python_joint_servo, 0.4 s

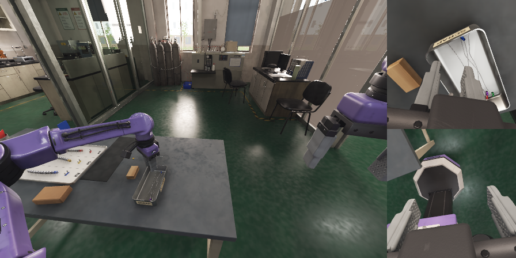R joints 170 36 49 96 14 -130 90, 378 -192 343, 0 0 -100, 0 -100 0, 94. L joints 136 59 46 104 -39 -99 38, 489 316 73, -1 0 -100, -46 -89 0, 30. Torso joints 616. Base. Camera 136 24 533, 81 23 -54, 27 -96 0
right.servo_j([2.961, 0.632, 0.849, 1.680, 0.252, -2.262, 1.568])
right.gripper.move(0.094)
left.servo_j([2.366, 1.026, 0.798, 1.813, -0.676, -1.731, 0.665])
left.gripper.move(0.030)
torso.move(0.616)
base.move(0.000, 0.000, 0.000)

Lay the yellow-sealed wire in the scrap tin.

left.servo_j([2.144, 0.864, 0.939, 1.445, -0.650, -1.748, 0.164])
